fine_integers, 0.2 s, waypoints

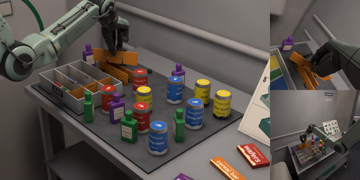R 709 -112 988, 9 -1 -100, 99 9 9, 0, tips 20 48 148, 31 65 149, 8 65 149, -13 51 68. Camera -464 -716 1556, 80 36 -49, 40 -91 -1
70861,-11190,98848,20679,22676,779,0,1955,4809,14780,3093,6501,14940,812,6520,14915,-1338,5096,6790

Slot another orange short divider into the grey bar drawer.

67553,-10125,99138,17905,25000,904,0,2144,6264,14271,2934,5783,14674,743,5792,14573,-1336,5101,6775
